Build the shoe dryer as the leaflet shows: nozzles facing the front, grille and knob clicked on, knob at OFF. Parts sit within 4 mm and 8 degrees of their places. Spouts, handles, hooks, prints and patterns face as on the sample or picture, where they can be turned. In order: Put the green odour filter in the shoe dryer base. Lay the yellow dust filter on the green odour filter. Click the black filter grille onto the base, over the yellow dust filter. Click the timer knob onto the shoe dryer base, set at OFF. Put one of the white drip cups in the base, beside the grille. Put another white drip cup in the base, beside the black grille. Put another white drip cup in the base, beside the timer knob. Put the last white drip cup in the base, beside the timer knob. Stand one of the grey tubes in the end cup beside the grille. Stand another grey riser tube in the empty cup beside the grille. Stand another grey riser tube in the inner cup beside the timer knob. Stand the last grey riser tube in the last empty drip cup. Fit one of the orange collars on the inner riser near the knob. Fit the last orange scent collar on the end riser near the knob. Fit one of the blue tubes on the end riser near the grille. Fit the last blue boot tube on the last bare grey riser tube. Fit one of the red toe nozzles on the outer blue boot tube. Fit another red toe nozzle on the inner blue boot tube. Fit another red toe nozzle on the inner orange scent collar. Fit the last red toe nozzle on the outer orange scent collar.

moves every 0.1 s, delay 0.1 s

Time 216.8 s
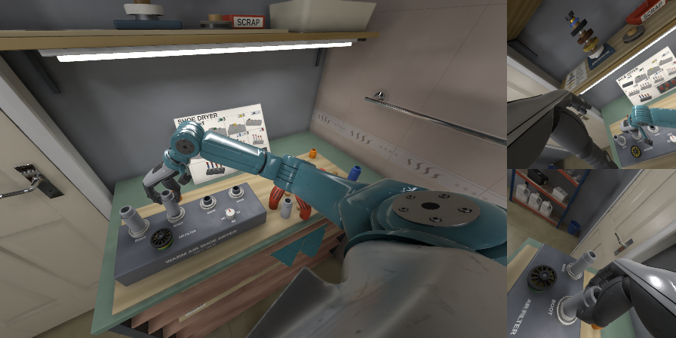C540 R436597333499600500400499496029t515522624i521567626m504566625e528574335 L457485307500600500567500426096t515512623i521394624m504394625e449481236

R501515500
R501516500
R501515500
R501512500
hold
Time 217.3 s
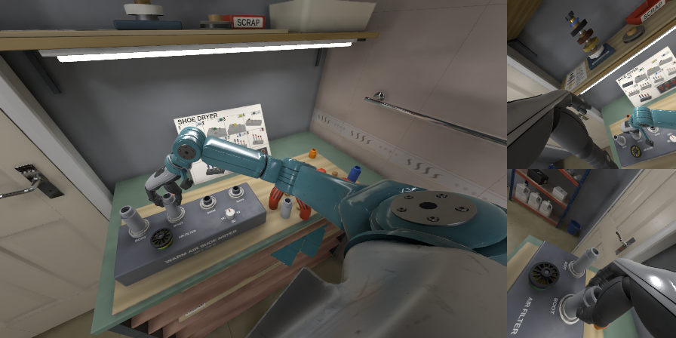C540 R436600333499600500400499496029t515522624i521567626m504566625e528575334 L457485307500600500567500426096t515512623i521394624m504394625e449481236

hold
R501504500t502524493i500484495m500492497
R501499500t500508499i500494499m500497500
R500498500t500499500i500501500m500501500
Rt500499500i499501500
Rt500499500i499502500m500502500
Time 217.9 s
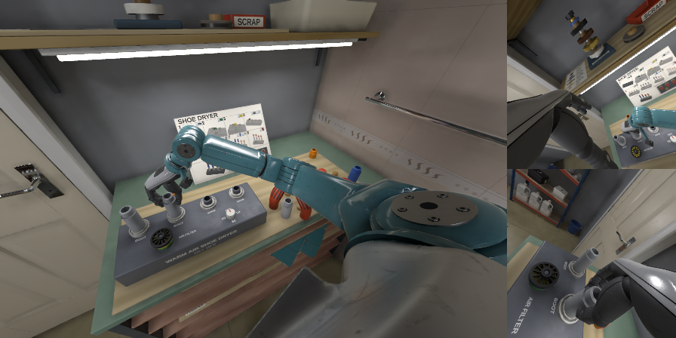C540 R437600333500600500400500496032t515521625i521568626m504567626e528575334 L457485307500600500567500426096t515512623i521394624m504394625e450481236

R500498500t500498500i500502500m500502500
R500492500t500495499i500506499m500506499
R501483500t500491499i500512499m501512499
R501472500t500487500i500515500m500516500
R504463501500499500500t500490500i500512500
